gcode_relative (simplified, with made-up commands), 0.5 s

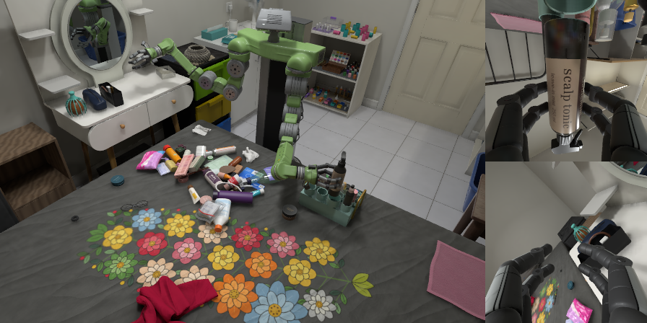R 477 -661 464, 97 -17 -17, -24 -65 -72, 40, tips 18 -28 147, 18 28 146, -18 28 147, -18 -28 147. L 399 620 244, -51 86 0, -86 -51 0, 46, tips 19 30 146, 18 -32 146, -18 -32 146, -18 30 146. Base. Camera 1530 908 1163, -64 -46 -62, -61 80 3

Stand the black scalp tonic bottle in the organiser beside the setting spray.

T1 G91 G1 X0.0 Y0.3 Z0.2 A0.0 B0.0 C0.0 S40.6
T2 G91 G1 X-2.2 Y5.2 Z-11.2 A0.5 B-0.2 C0.4 S31.2
